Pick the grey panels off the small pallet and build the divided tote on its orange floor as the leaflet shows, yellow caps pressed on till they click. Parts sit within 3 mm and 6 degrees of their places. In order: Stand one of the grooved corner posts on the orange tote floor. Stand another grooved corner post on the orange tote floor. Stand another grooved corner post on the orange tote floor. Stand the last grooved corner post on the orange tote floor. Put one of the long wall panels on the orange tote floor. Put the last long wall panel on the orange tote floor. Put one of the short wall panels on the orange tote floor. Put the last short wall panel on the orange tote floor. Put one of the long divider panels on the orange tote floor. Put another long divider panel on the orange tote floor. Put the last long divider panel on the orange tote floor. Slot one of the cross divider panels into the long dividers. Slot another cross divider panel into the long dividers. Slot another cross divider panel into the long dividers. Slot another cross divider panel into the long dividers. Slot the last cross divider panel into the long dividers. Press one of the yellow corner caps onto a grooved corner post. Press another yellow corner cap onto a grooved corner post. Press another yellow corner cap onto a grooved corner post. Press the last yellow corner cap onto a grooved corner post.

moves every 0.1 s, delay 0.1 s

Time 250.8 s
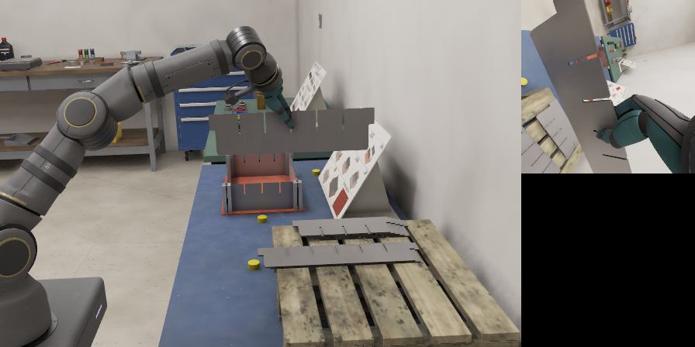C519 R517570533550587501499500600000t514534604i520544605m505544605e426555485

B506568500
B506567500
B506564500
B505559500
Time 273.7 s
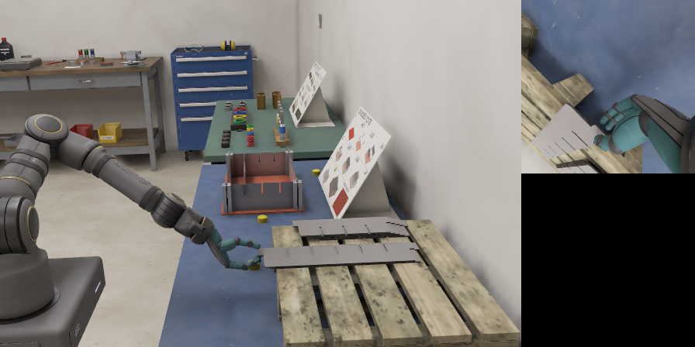C519 R496643524600500504500600500018t512524604i520555605m506554605e383576533

Rt500502500i500498500m500497500
Rt500505500i500496500m500495500
Ri500496500m500495500
Rt500504500i500495500m500495500
Rt500504500i500495500m500495500
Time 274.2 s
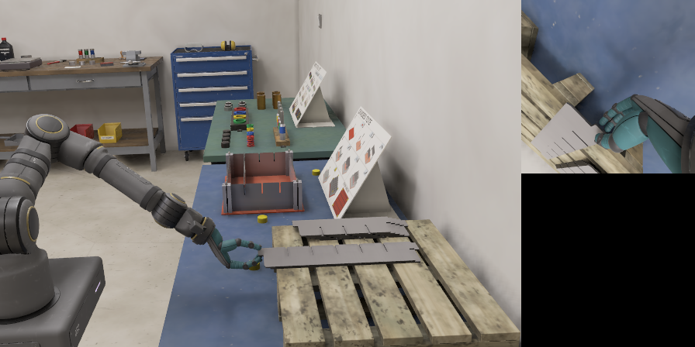C519 R496643524600500504500600500011t513528604i520552605m506550605e383576533

Rt500504500i500495500m500495500
Rt500504500i500495500m500494500
Rt500504500i500495500
Rt500502500i500499500m500498499
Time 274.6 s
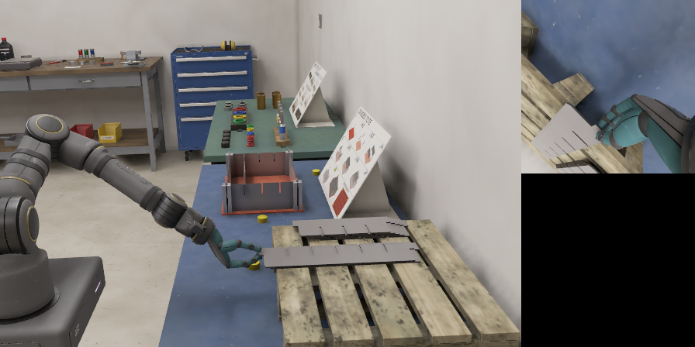C519 R496643524600500504500600500002t513531605i520546605m506545606e383576533

Rt501508497i499497498m499496497
Rt502514494i498495497m499493495
Rt502516493i498494497m499492495
Ri499493498m499491496
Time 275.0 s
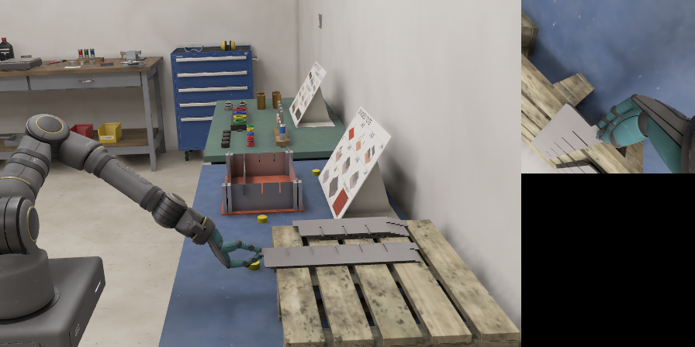C519 R496643524600500504500600500000t513533604i519544605m506544605e383576533

R497499499
R495500499i499493497
R493499499
R493499499t501511496i498495498m500493497
Rt500504499i500499500m500498499
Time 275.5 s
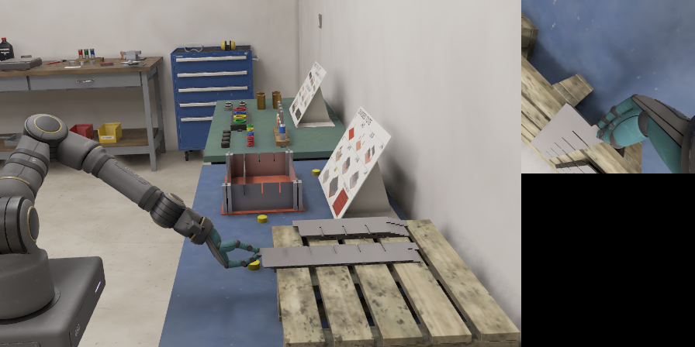C519 R495643524600500504500600500000t513533604i520544605m505544606e382576533

Rt500499500i500501500m500501500
Rt500499500i500501500m500501500
Rt500498500i500502500m500502500
Rt500498500i500502500m500502500
Rt500495500i500506500m500506499
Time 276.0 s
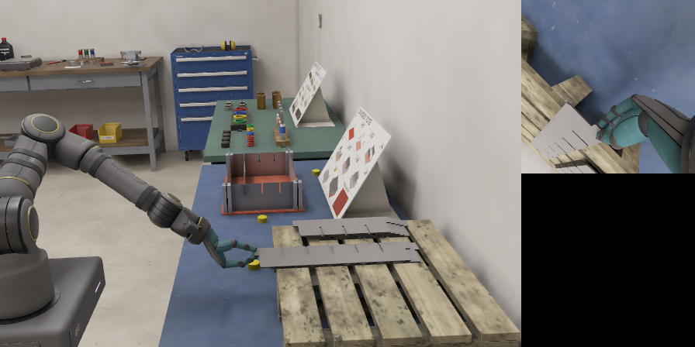C519 R494643524600500504500600500002t513531604i520546605m506546606e381575533

Rt500497500i500505500m499506499
Rm500504499
Rt500499500i500501500m500501500
R501500499
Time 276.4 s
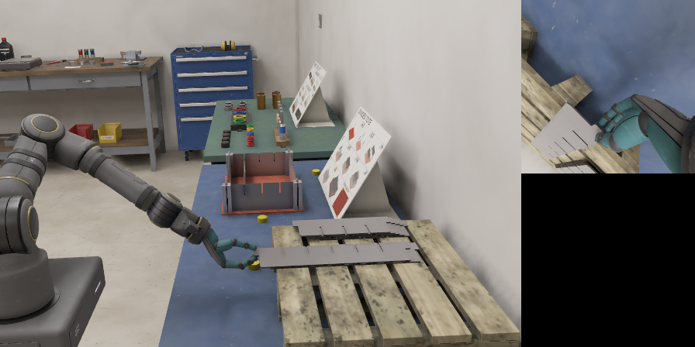C519 R494643524600500504500600500011t513528604i520552605m505552605e381575533

R504500499
R507500499t500502500i500497500m500497500
R507500499t500504500i500495500m500495500
Ri500495500m500495500
R502500499t500504500i500494500m500495500
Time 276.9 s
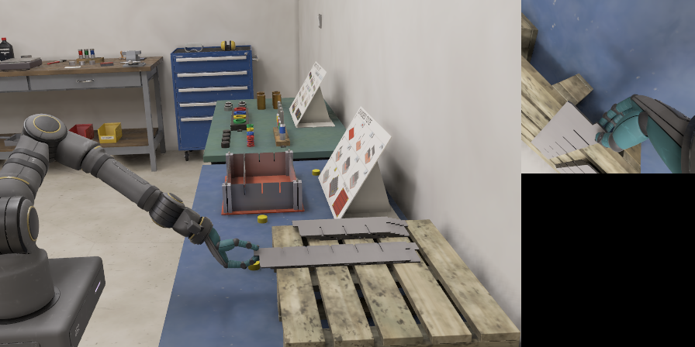C519 R495643524600500504500600500008t513529604i520549606m506549605e382576533

Rt500504500i500494500m500495500
Rt500504500m500495500
Rt500502499i499497499m500498499
Rt501509496i498495497m499496497
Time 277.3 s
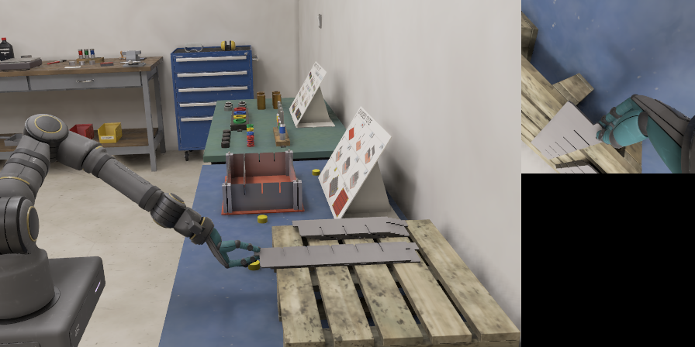C519 R496643524600500504500600500000t513532605i521545606m506545606e383576533

Rt502515493i497493496m499494495
Rt502517493i498494497m499494496
Ri499494497
Ri499494497
Ri499495497
Ri498495497m500495498
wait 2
R500499502500497500500
R500499506500493500500
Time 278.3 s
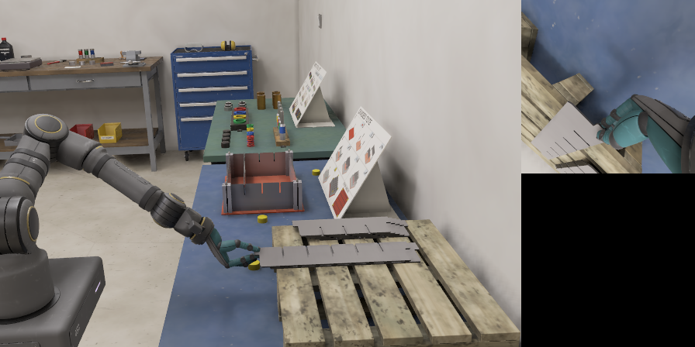C519 R496643524600500504500600500000t512532604i519543606m506543605e383576533

R500498508502492500500
R500496508505492500500
R500491504512496501500
R501486500519500502500
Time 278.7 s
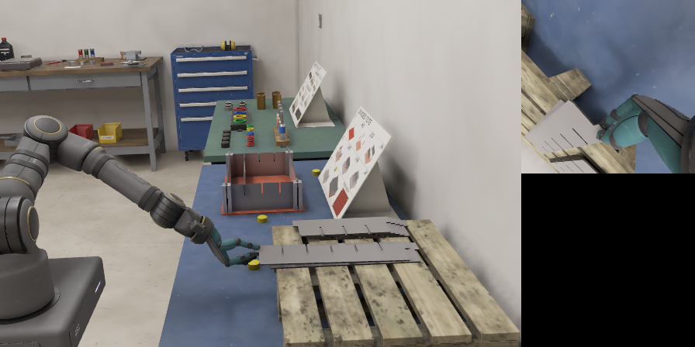C519 R495643526599500512500600502000t512532604i519543606m506543605e382577534

R501482497526504503500
R501480495530506503500
R501479493533506503500
R501480491533505502500i499497498m499493496
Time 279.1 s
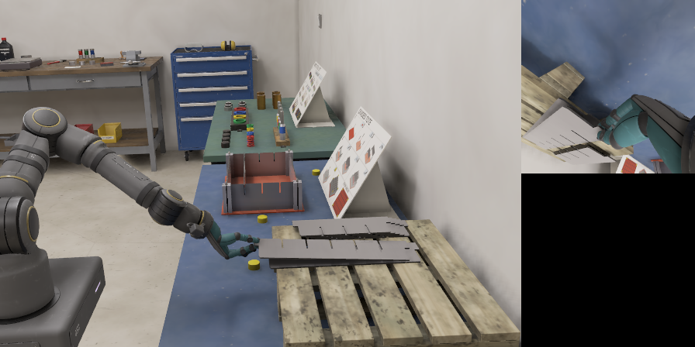C519 R495638526600500509497596527000t511532604i519541605m506545605e384570531

R501481489534503502500
R501482487534502502500
R501483485534501502500
R501485483534500501500
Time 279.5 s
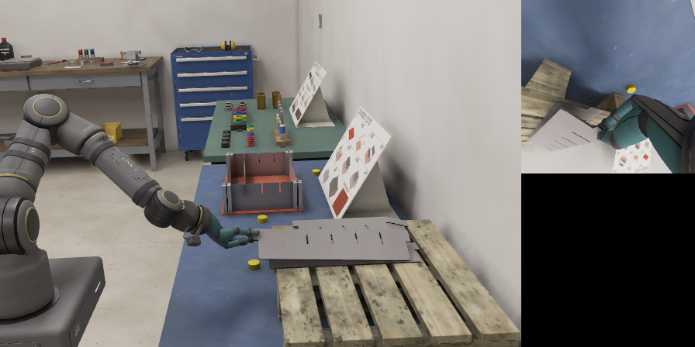C519 R496632523600500505497580560000t511532604i519541605m506544605e389563526

R502487482534500501500
R502489481534500501500
R502491479534500501500
R501493479534499501500e537503489
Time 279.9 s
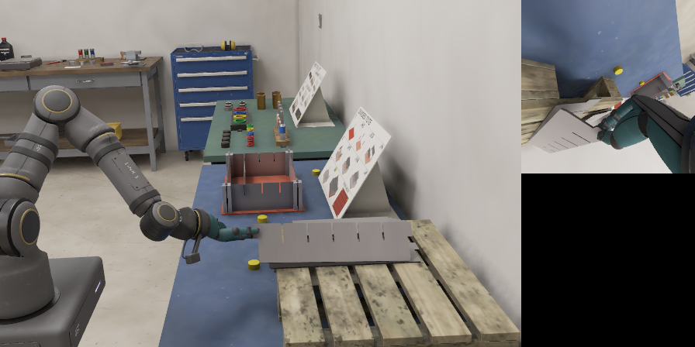C519 R496627518600500504497551586000t511532604i519541605m506544605e398558521

R501495479533499501500e537508490
R501496480530499501500
R502497484525500501500t505516494i500497498m498493496
R502498488518500501500
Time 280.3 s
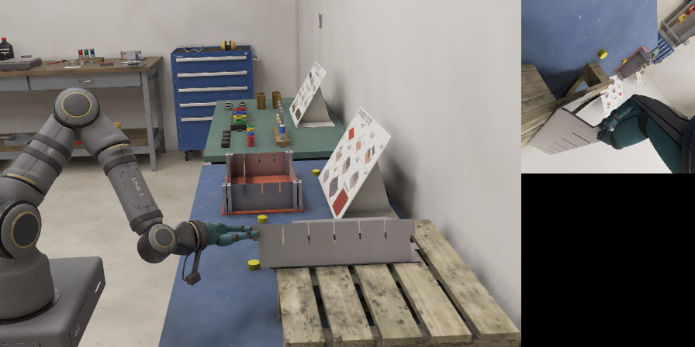C519 R496626512600500505496517598000t511532604i519541605m506544605e410560517

R501499493511500501500
hold
hold
Ri499497498m500494497
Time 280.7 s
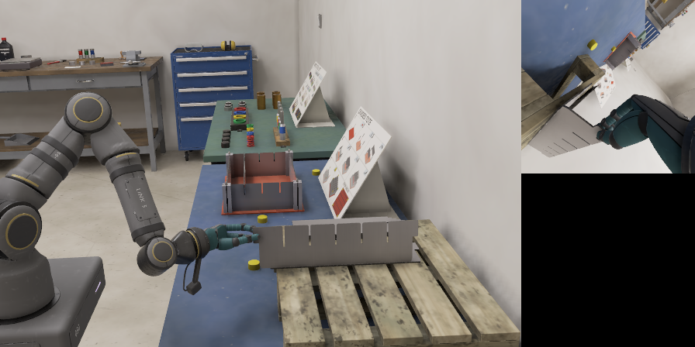C519 R496625509600500504496500600000t512532604i520541605m505544604e415561515

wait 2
R501500496t504518493i499497498
R501500493
R501500491
R501500491t503513495i500500499m499495498
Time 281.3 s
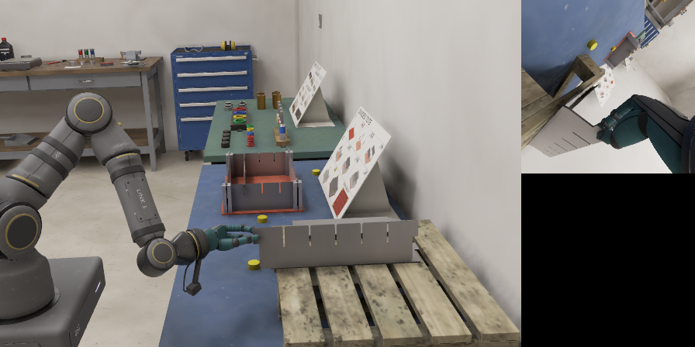C519 R496625508600500504496500600000t512532604i520542605m506544605e416562515

R501500493t501505499i500499500m500498500
Rt500499500i500501500m500501500
R500500498t500499500
Rt500498499i500502500m500502499
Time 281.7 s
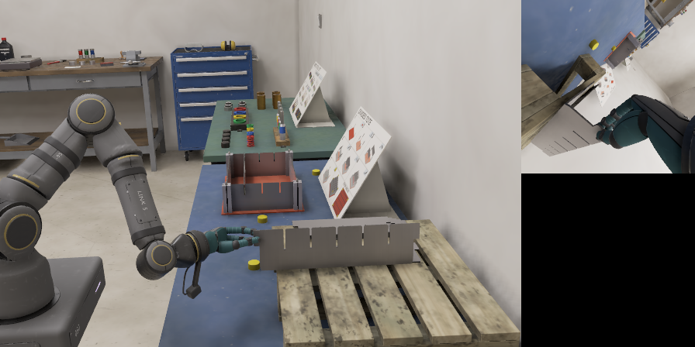C519 R497625506600500504496500600000t512531605i520543606m506545605e417562514

Rt500498499i501505501m500503499
Rt500496500i500509501m500506500
Rt500495500i500512500m500506500
Rt500497501i500510501m500506501
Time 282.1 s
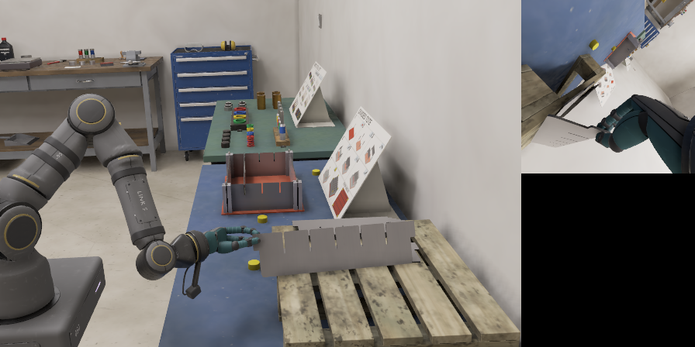C519 R496625506600500504496500600005t512528604i519543606m506549604e417562514

Rt501500500i500506498m500502500
R501500499t501502500i501502499m500499500
R503499499500500505500m500498500
R506498499500500511500t500501500
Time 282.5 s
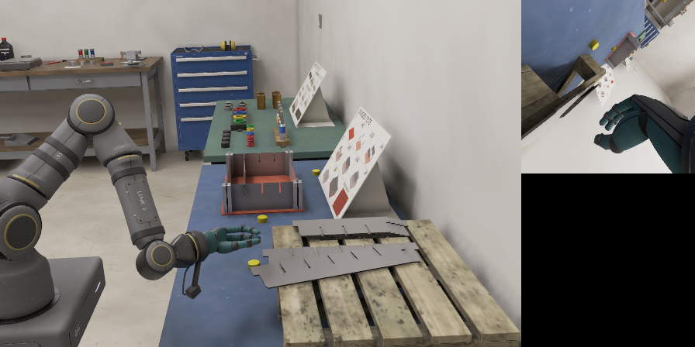C519 R496625506600500504496500600014t513526604i519552605m506553605e417562514

R509497500499500520500i500499500
R512497500499500526500
R515496499498500531500e485477486
R516496499498500533500e489481486
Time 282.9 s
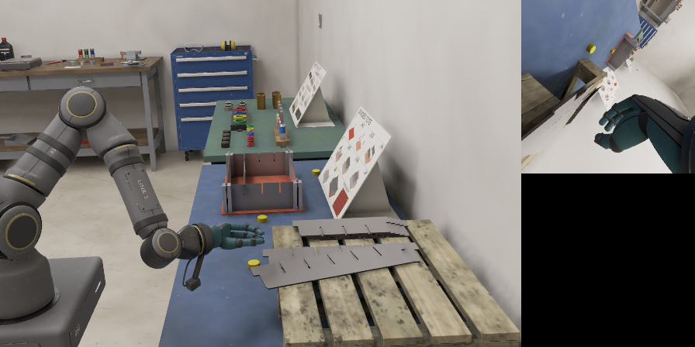C519 R499626506598518505495500600012t513527604i520552605m506551605e414557511

R517495498498500534500e495487487
R518495499498500533500
R525496498498500532500
R532497498498500529500
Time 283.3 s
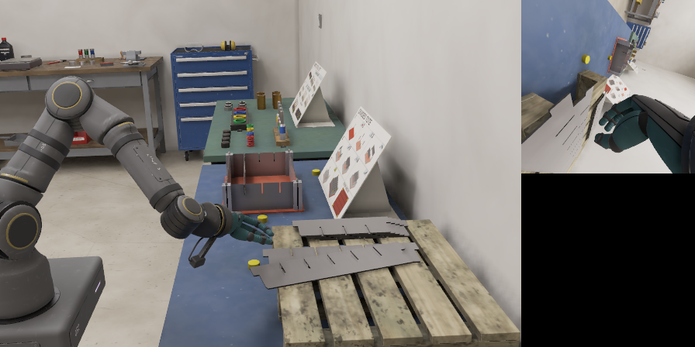C519 R504626506585552505494500600012t513527604i520551605m506551605e411552507

R540499499498501524500
R544501501499501519500
R547502502499501514500
R549502502500500512500
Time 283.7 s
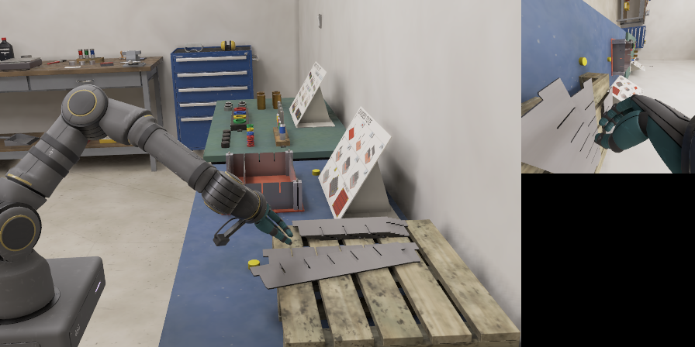C519 R515626506567574503495500600012t513527604i520551605m506551605e421558506

R549502502500500511500
R549502502500500511500
R542502502500500510500
R534502502501500508500t500502500i500497500m500498500
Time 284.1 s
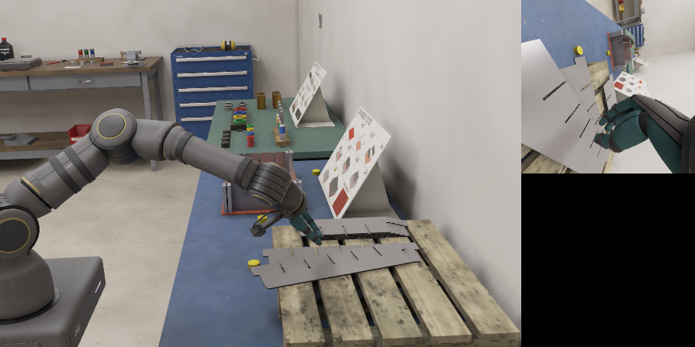C519 R530626507556583502495501600012t513527604i520551605m506551605e435570500

R521501501t500505500i500495500m500496500
Ri500495500m500495500
Rt500505500i500495500m500495500
Rt500505500i500494500m500495500
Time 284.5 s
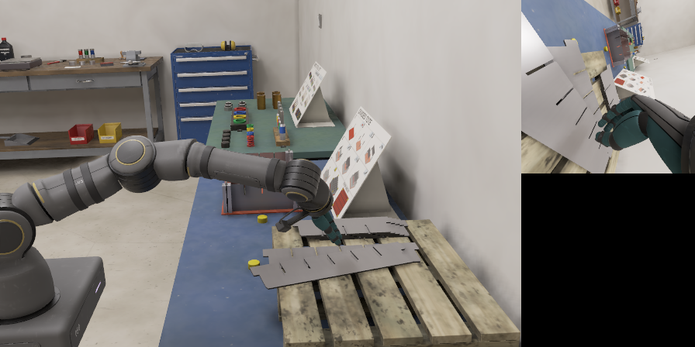C519 R539627507550587503495500600004t513531604i520547606m506547605e443580492

Rm500495500
Rt500503500i500497499m500498500
Rt500505498i499496498m499497499
R500498500t501512496i498494498m499494498
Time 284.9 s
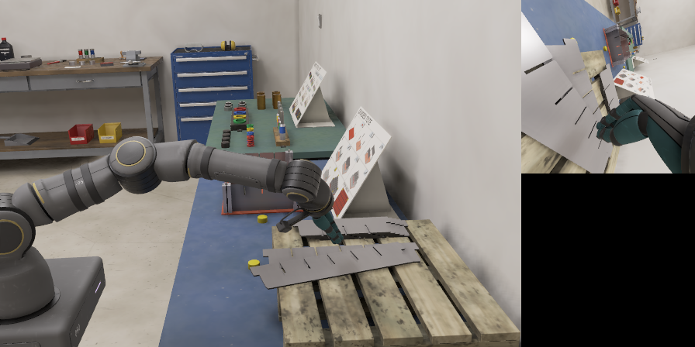C519 R539627507550587503495500600000t513534605i520542605m506543605e443579492

R500491499m499494497
R500482499t501505499i499500500m500498499
R500471499t501503499i500500499
R500464499m500499500
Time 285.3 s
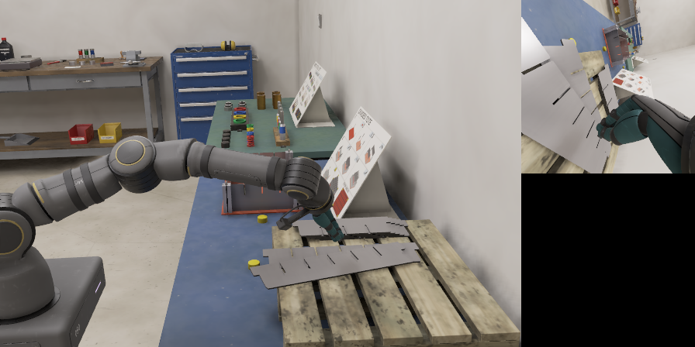C519 R539624507550586503495500600000t512535605i519541605m505542605e443578491

R500465500
R500471499
R499482499i500501500
hold
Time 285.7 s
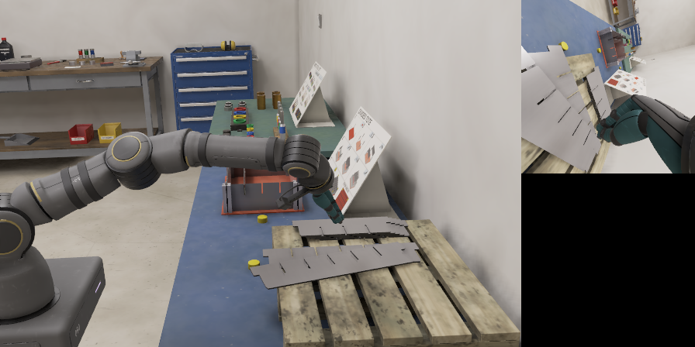C519 R539614508550586503495500600000t512534605i520540605m505542605e442576490

R500496500500500500500
hold
Ri501501500
R500500499t500504499
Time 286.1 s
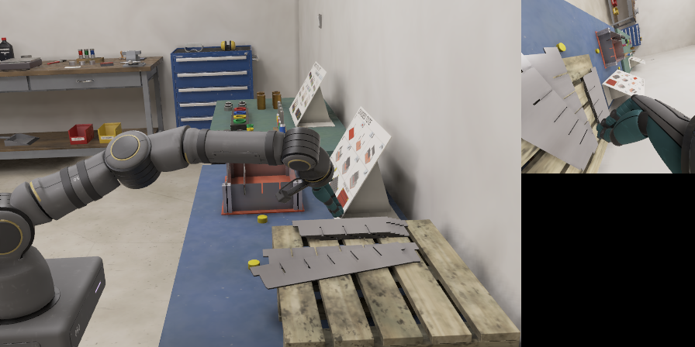C519 R539612508550586503495500600000t512534605i519540605m505542605e442576489

hold
hold
hold
Rt501503499
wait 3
Rt500504498
hold
Ri500501500
Rt501505499m500498499
R500495499
R500491499
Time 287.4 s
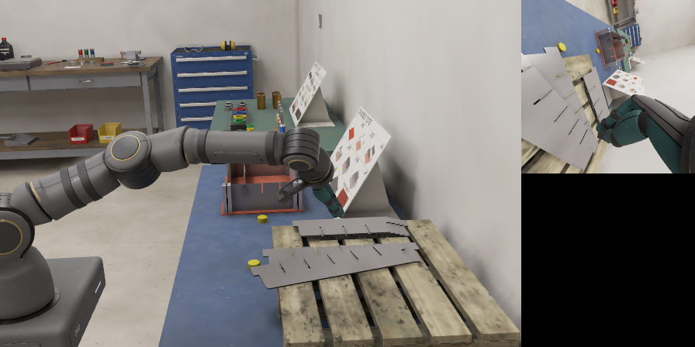C519 R539612507550586503495500600000t512534604i520540605m505542605e442576489

R500490499
Rt501504499m500499499
hold
hold
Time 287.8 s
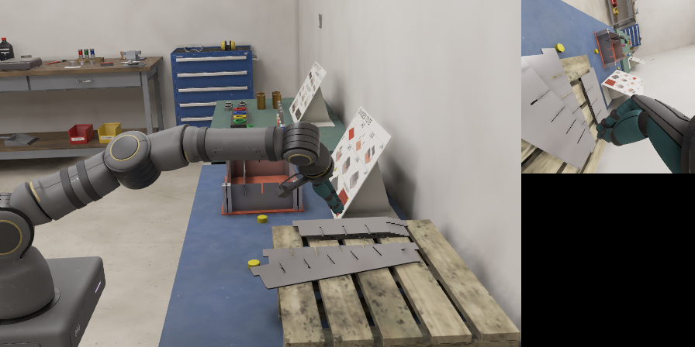C519 R539610507550587503495500600000t512534605i520540605m505542605e443576488

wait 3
R499499499
hold
Rt500504498
hold
Rm500498499
hold
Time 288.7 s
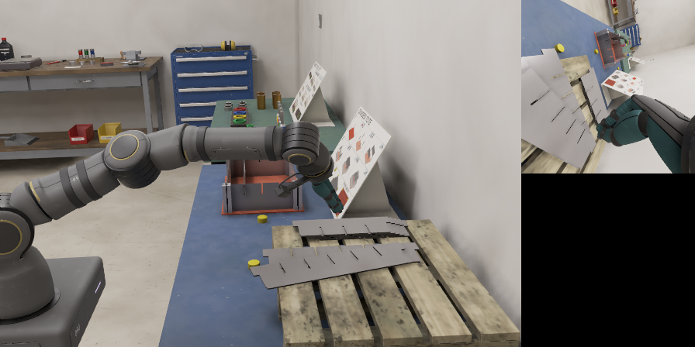C519 R539610507550587503495500600000t512534604i520540605m505542605e442575488

hold
B501502500
B504507500
B509516500
B515527500
